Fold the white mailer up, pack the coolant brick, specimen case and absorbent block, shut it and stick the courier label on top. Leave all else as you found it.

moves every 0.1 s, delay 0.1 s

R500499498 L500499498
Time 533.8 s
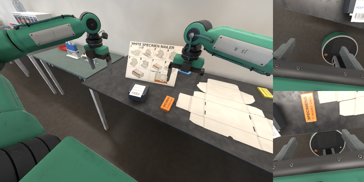C541 R551576351500600500589500454110e613534282 L452571372500600500589500454110e374533323 E528541

R500497498 L500497499
R500493499e499495501 L501493499e502493501
R501488499e499490501 L501487498e501487501
R501483498e499484501 L500482498e501482501
R500478498e499481501 L500478498e501480501
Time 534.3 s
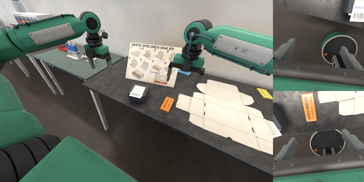C541 R551575351500600500589500454110e613535282 L452571372500600500589500454110e374534323 E528541

R500474499e498478501 L500474499e502477502
R500473499e498478501 L501473499e502476502
R500475498e498478501 L501475498e502476501
R501479498e499481501 L500479498e501479501
R501480498e499482501 L500480498e501480501
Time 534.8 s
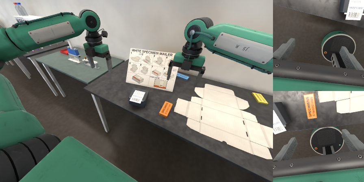C541 R551574351500600500589500455110e613533282 L452569372500600500589500454110e374533323 E528541

R501480499e499482501 L501480499e502480502
R500479499e499481501 L501479498e502479502
R500479498e499480502 L500478498e501478501
R500478498e499479501 L500477498e501477501
R501478498e499480501 L500478498e502478501
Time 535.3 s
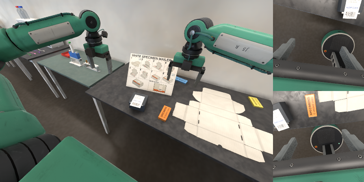C541 R550574351500600500589500455110e613534282 L452570372500600500589500454110e374534323 E528541

R501478499e499481501 L501478499e502479501
R500480499e499482502 L501480499e502480502
R500479498e499480502 L500478498e501478501
R500478498e499479501 L500477498e501477501
R501477498e499479501 L500476498e502477501
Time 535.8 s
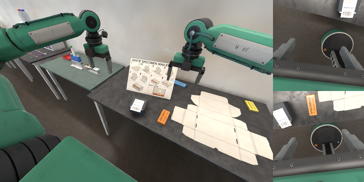C541 R550574351500600500589500455110e613534281 L452570372500600500589500454110e374534323 E528541

R501478498e499481501 L501478498e502478501
R501480498e499482501 L501480498e502480502
R500484499e499484502 L501484499e501481502
R500489499e499488502 L500489499e501485501
Re499494501 Le501492501
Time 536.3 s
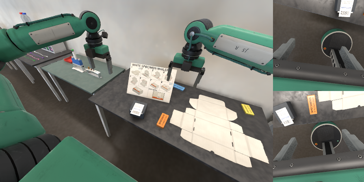C541 R550575351500600500589500455110e613535282 L452571372500600500589500454110e374534323 E528541

hold
hold
E499501
E483509
E455523
E424539
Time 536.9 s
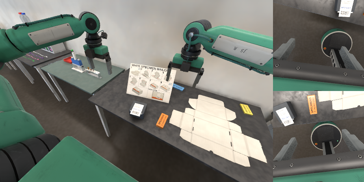C541 R549575352500600500590500456110e612533283 L450571371500600500590500456110e372533321 E527541

E407548
L501498498 E410547
E436534
hold
hold
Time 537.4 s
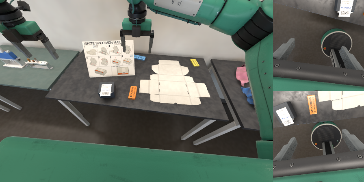C554 R494571363500600500600500497110e580529327 L395566341500600500600500497110e346528263 E503554

hold
hold
hold
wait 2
B502497500
B507491500
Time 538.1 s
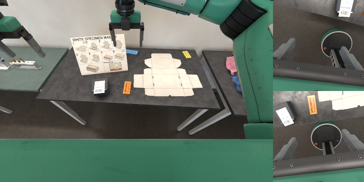C555 R487570363500600501600500501110e575528331 L390566336500600500600500501110e344528256 E500555

B514482500
B521473500
B528465500
B532459500
B536455500
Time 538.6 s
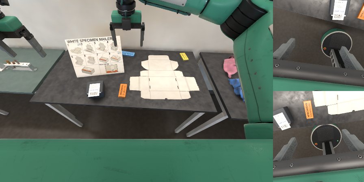C555 R488570364500600501600500501110e576529332 L391566337500600500600500501110e345527258 E500555

B538451500
B540449500
B541448499
B541448499
B539450500
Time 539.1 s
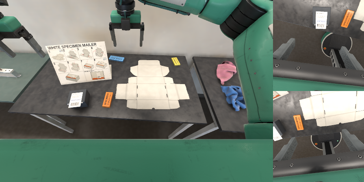C555 R487570363500600501600500501110e575529332 L390566336500600500600500501110e344528257 E500555

B536454500
B532460499
B527466500
B521473500
B515481500
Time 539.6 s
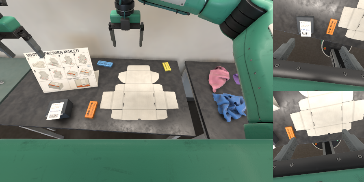C555 R487570363500600500600500502110e574528331 L390566335500600500600500501110e343528255 E500555

B509489500
hold
hold
hold
hold
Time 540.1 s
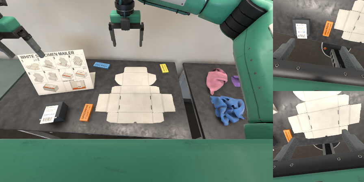C555 R487570363500600501600500501110e574528331 L390566335500600500600500501110e344528256 E500555

hold
hold
hold
hold
hold
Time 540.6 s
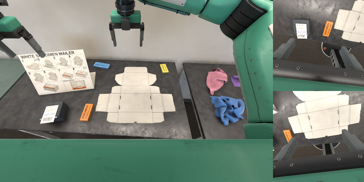C555 R487570363500600500600500501110e575528331 L390566336500600500600500501110e344528256 E500555

hold
R514509490490510506480 L513508495495515501480
R525519480479520511500 L524518490490530502500
R529522479473524512500 L528525489488536501500
R525520479472526511500 L524527489487537500500e510493523
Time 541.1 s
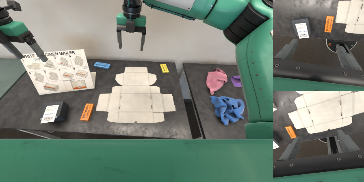C555 R493574360492599486599506487090e584535332 L395570334498600493598500480090e347526261 E500555

R520517477471527510500 L518529487486538498500e511494524
R518513476469527509500 L516531484485538497500e512497527
R519509479466528508500 L517533484485539496500e513500529
R520507482465529506500 L518533485484540495500e514502531
R520506486463530505500 L517535485484540495500e515505532
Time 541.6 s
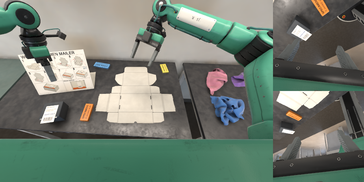C555 R503583348458574448578500437090e605555327 L405587328489595471560483422090e351525273 E500555

R519504489462530504500 L515536485485540495500e516507532
R518504492461530502500 L514538487487541495500e517509532
R516505495460529500500 L513540490489541496500e519510533
R514508499459529499500 L512541494492539497500e521512533
R512511502460528498500 L513542500497537498500e521513531
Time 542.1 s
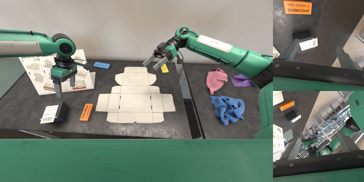C555 R512586344423530444535447423090e625570312 L413608321469587462489457411090e359529290 E500555

R509515504461528497500 L517542508503535499500e519519529
R504518506463527496500 L521539515509532498500e516526525
R500520508465526495500 L527534522516526497500
R497521510466526495500 L532530528523521495500
R496522513469526495500e509499489 L537521533528513491500
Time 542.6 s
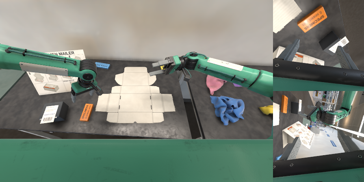C555 R516595347403507479499404471090e638576297 L423630328455589494437464431090e368539305 E500555

R496522515470526496500e506498493 L541511535531505486500
R497520519471527497500e503497497 L540502534531496482500
R499519522471529498500 L536496531529489478500
R504518526470531499500 L527493528526483475500
R510520528469532501500 L519493525521478473500
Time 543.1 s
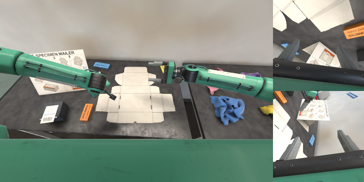C555 R514606357404514523494405532090e642575293 L443636346477586545432519429090e373548311 E500555

R517522528469533502500 L510495520515473472500
R524526526468534503500 L501499515509469472500
R531530522467535503500 L494505510504467474500e489521489
R535534516466536503500 L490510505499466475500e490517489
R538535507466536503500 L487513501495465477500
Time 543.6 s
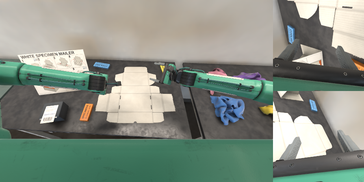C555 R524620372431538561532441574090e641577293 L448636356489581558494558419090e368561306 E500555

R539537498465535502500 L485515496491464478500
R539537489466534501500e498496505 L485517492489464480500
R537534482467532501500e498495505 L485516490488464482500
R534529475468530500500 L487515488487465484500
R531525469469529499500 L489513486486465485500e494508491
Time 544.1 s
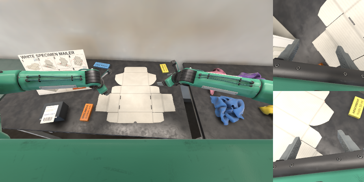C555 R545640371468577556580490559090e641576294 L441645354491592537566534433090e362569299 E500555

R526520464470527497500 L491511485485466487500e495505493
R523515461470525497500 L492508485485467488500e494504492
R520509458471523496500 L495506485485467489500
R516504460474519496500 L497503487486470491500
R509501475483511497500 L498501491491482494500
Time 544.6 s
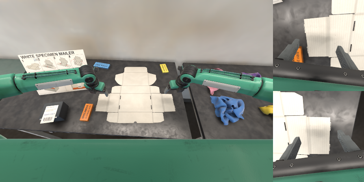C555 R559651352491599514599507512090e641575294 L436651346501600507599500485090e359573294 E500555

R504500492494504499500 L499500496497494498500
R501499499
hold
hold
hold
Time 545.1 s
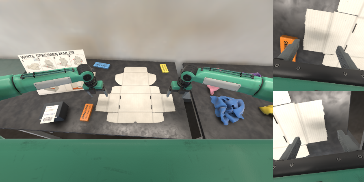C555 R562651346494600500600506501090e641575294 L436651344506600500600494501090e358574292 E500555

hold
R500499499 L500498499
hold
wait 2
R495517500 L499518499
R491536502e487514512 L498537499
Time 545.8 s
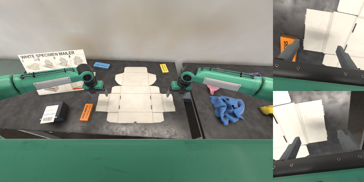C555 R562652346494600500600506501090e641575294 L436652344506600500600494501090e358574292 E500555

R489544503e484519513 L496545499500499500500
R489540503 L496542499
R493529499 L498530498
R498516498 L500516498
R500508499 L501508499
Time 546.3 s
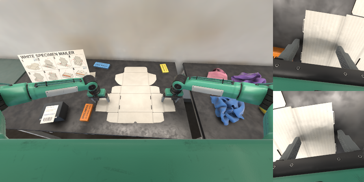C555 R557672347494600500600506501090e634584299 L434672344506600500600494502090e361583292 E500555

R501505499 L501505499
hold
R500502500500499500500 L500503499
hold
R500502500
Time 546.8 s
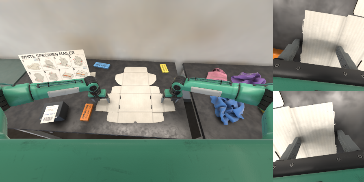C555 R557673347495600500600505502090e633586300 L434673345505600500600495502090e362584294 E500555

L501503499
R498501498 L503502498
R495501497500500501500 L506501497e502499503
R493501497 L508501497
R491500497 L509500497
R492495497 L508496498
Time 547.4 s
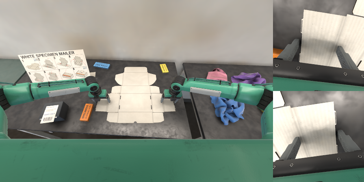C555 R556673347496600500600504502091e633586300 L435673344504600500600496502091e362583295 E500555

R494490498 L506491499
R492485499 L508485499
R489483498 L511482499
R487483498 L513482499
R486483499 L515483499
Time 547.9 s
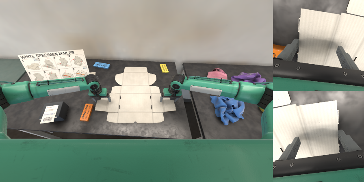C555 R554668346496600500600504501093e633584301 L437669344503600500600497503093e362582295 E500555

R484485499e495496507 L517485499
R482487499500500503507e494496508 L518487499500501497507
R481489499 L519489499
R482490499 L518490499
R493488499 L507488499
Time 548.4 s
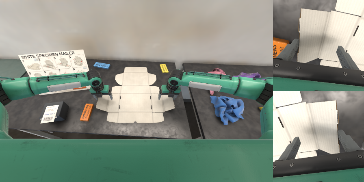C555 R550660347499600500600501500093e630581305 L442660345501600500600499502093e364579299 E500555

R504486496500499505490 L497486496501501495490
R501486479500499503490 L499486479501500497490
R489487460 L511488460e493496493
R482494453 L519494453e498501498
R480501455 L522500454e503508501
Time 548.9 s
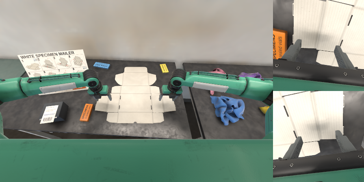C555 R547653337494600500600506502080e634580301 L445654336506600501600494502080e360577294 E500555

R477510459 L524509459499500499500e508514504
R476515463 L524515464e512517507
R484510478 L515511477e509511506
R495503492 Le504503503
hold
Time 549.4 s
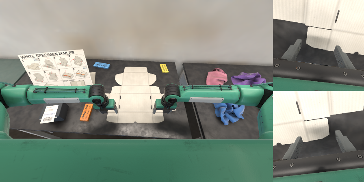C555 R536658318494600500600506502080e630586303 L456658316506600501600494502080e364583296 E500555

L500500499
R500501499 L500502499
R499511499 L500511500
R499522499 L499521500
R499527500e495510500 L499526500500501500500
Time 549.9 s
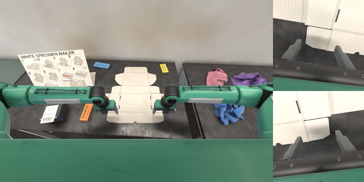C555 R536660318494600500600506502080e630587302 L456660316506600500600494502080e364584297 E500555

R499526499e494509501 L499526500
R499519499 L500519499
R500511499 L500511498
R500507499 L501507499
R499506499 L501506499
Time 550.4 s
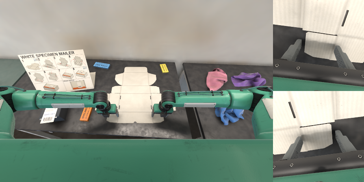C555 R536672318494600500600506502080e628592302 L456672316506600500600494501080e366589296 E500555

R497504500 L503504499
R496501500 L505502500
R493501500 L507501500
R492500500 L508500499
R494496499 L506496499
